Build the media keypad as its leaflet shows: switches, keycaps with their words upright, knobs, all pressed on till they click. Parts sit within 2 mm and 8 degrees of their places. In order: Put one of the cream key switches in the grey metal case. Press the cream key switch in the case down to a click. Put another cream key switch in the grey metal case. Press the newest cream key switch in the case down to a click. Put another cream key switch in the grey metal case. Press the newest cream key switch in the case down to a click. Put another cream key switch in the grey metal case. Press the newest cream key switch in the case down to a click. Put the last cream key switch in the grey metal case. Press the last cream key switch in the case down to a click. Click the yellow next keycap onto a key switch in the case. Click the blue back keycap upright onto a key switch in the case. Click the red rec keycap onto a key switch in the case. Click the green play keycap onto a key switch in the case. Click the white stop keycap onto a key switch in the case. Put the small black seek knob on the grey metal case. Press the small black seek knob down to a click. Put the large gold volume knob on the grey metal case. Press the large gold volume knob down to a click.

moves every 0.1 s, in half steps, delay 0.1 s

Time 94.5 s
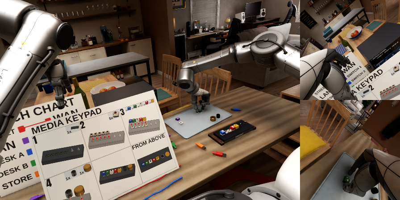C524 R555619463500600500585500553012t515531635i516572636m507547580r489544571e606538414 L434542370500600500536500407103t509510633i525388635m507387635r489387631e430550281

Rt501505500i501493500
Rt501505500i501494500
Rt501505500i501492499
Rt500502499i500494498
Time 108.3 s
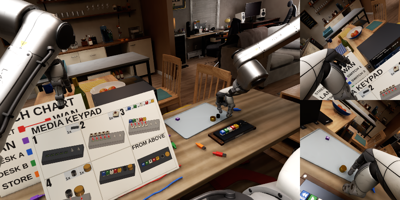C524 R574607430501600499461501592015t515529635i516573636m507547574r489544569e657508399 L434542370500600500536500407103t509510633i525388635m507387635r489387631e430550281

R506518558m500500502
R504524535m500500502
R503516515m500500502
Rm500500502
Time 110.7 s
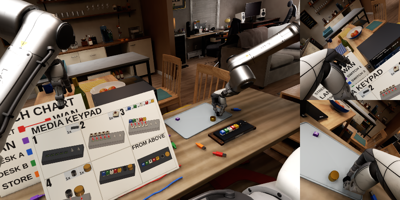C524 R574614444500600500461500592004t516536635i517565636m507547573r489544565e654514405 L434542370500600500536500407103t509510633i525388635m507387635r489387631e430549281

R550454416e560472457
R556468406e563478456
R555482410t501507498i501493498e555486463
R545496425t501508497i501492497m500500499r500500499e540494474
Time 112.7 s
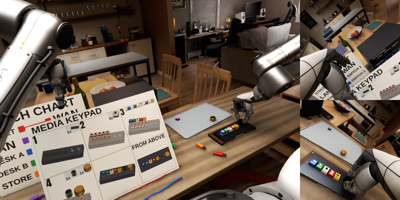C524 R588610416500600500461500592004t516536634i517564636m507548569r488547561e669508395 L434542370500600500536500407103t509510633i525388635m507387635r489387631e430549281

R503508500
hold
hold
hold
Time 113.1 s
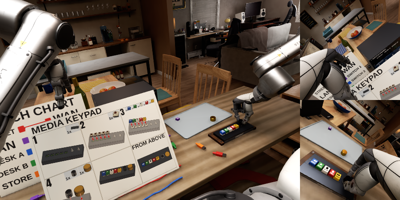C524 R588611416500600500461500592004t516535634i517563635m507548569r488547561e668509395 L434541369500600500536500407103t509510633i525388635m507387635r489387631e430549281

R504498498
R504494498
hold
R504496501
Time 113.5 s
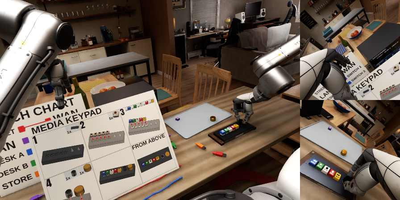C524 R588610416500600500461500592004t516535634i517564635m507548569r488547561e669509395 L434542370500600500536500407103t509510633i525388635m507387635r489387631e430549281

R504500501
hold
R503502497
R503502497
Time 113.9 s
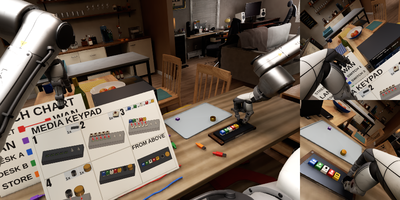C524 R589611416500600500461500592004t516535634i517564635m507548569r488547561e669509395 L434542370500600500536500407103t509510633i525388635m507387635r489387631e430549281

R501504498
hold
hold
R504500498
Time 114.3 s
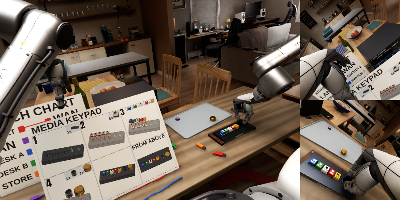C524 R588611416500600500461500592004t516536634i517564635m507548569r488547561e669509395 L434542370500600500536500407103t509510633i525388635m507387635r489387631e430549281

hold
hold
R501506498
R501510498t501507498i501493498m500500499
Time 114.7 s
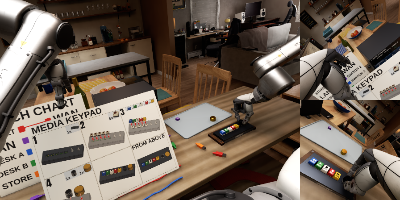C524 R589611416500600500461500592004t516536634i517564635m507548569r488547561e669509395 L434542370500600500536500407103t509510633i525388635m507387635r489387631e430549281

R501508498t500503500i500498500
Rt500499500i500501500m500500501
Rm500500501
R504498498t500499499
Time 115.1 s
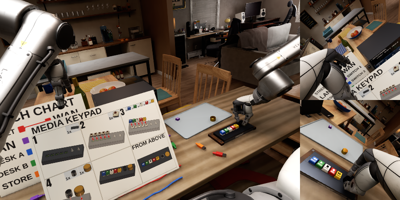C524 R588613416500600500461500592005t516535634i517565636m507548568r488547561e668510397 L434542370500600500536500407103t509510633i525388635m507387635r489387631e430549281

Rt500499500i500501500
Rt500497500i500503500
Rt499496500i499504499
Rt499497500i499504500m500500501r500499501
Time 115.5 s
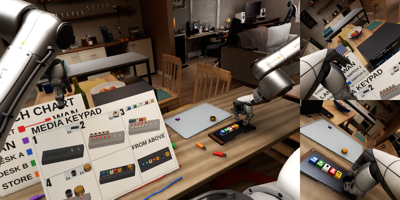C524 R589613416500600500461500592008t516533634i517567636m508548569r488547561e668510396 L434542370500600500536500407103t509510633i525388635m507387635r489387631e430549281

Rt500499500m500499505r500498505
Rm499500505r500499506
Rm499500505r501499506
Rm499501504r501499505
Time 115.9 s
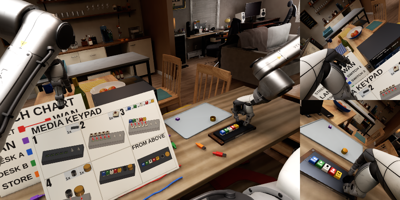C524 R589613416500600500461500592013t515530634i516571636m507547573r488545565e668510396 L434542370500600500536500407103t509510633i525388635m507387635r489387631e430549281

Rm500500502r501499504
Rm500500502r500499503
R501496498m500500502
R501492498
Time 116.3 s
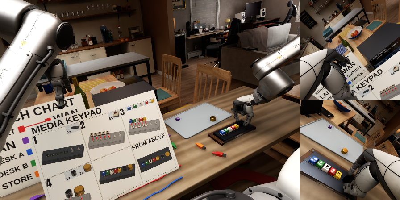C524 R589613416500600500461500592013t515531634i516571636m507548576r490544570e668510396 L434542370500600500536500407103t509510633i525388635m507387635r489387631e430549281

R503480500m500500502e505490488
R503472497m500500502e509486484
R508478481e510488485
R513490469m500500502
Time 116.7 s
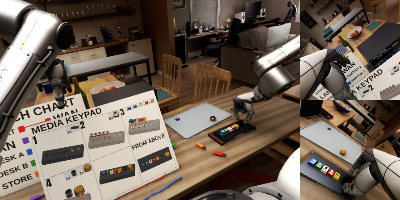C524 R589610416500600500461500592013t515531634i516571636m507548578r489543571e670508394 L434542370500600500536500407103t509510633i525388635m507387635r489387631e430550281

R511506475
R503516490
R501524498
R503528500
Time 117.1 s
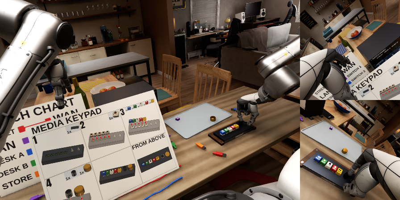C524 R590609411500600500461500592012t515531634i516571636m507547580r489543571e670508394 L434541369500600500536500407103t509510633i525388635m507387635r489387631e430549281

R504528498t500499500i500502500
hold
Ri500503501
R504524495494500498500i500504502
